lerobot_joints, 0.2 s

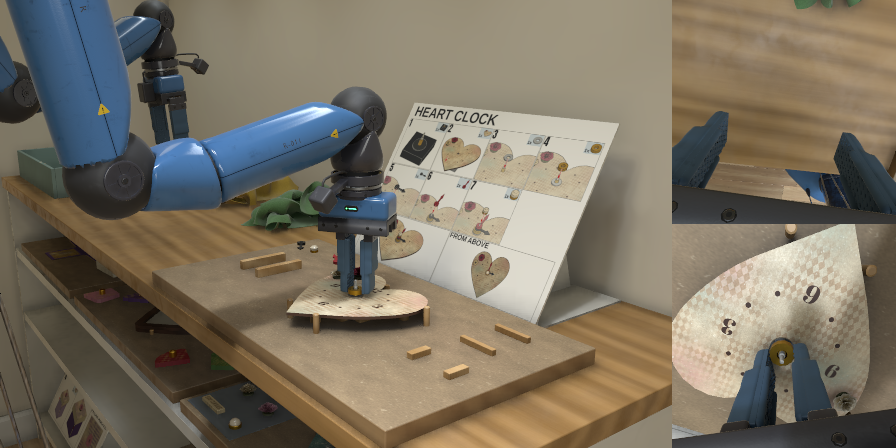R joints 21 4 100 0 -104 -37, 432 -348 61, 0 0 -100, -29 96 0, 19. L joints 1 29 88 3 -113 160, 601 212 192, 7 -5 -100, -35 -94 2, 94. Torso joints 780. Base. Camera -329 -886 384, 77 58 -25, 60 -80 -1
{"right_j1.pos": 20.5, "right_j2.pos": 3.5, "right_j3.pos": 100.3, "right_j4.pos": -0.1, "right_j5.pos": -104.0, "right_j6.pos": -37.3, "right_grip.pos": 20, "left_j1.pos": 0.9, "left_j2.pos": 28.7, "left_j3.pos": 88.2, "left_j4.pos": 3.2, "left_j5.pos": -113.2, "left_j6.pos": 160.3, "left_grip.pos": 100, "t1.pos": 779.6, "forward.pos": 0.0, "left.pos": 0.0, "turn_left.pos": 0.0}

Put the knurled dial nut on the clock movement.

{"right_j1.pos": 21.2, "right_j2.pos": 3.7, "right_j3.pos": 100.1, "right_j4.pos": 0.0, "right_j5.pos": -103.9, "right_j6.pos": -11.5, "right_grip.pos": 15, "left_j1.pos": 0.9, "left_j2.pos": 28.7, "left_j3.pos": 88.2, "left_j4.pos": 3.2, "left_j5.pos": -113.2, "left_j6.pos": 160.3, "left_grip.pos": 100, "t1.pos": 779.6, "forward.pos": 0.0, "left.pos": -0.1, "turn_left.pos": 0.0}
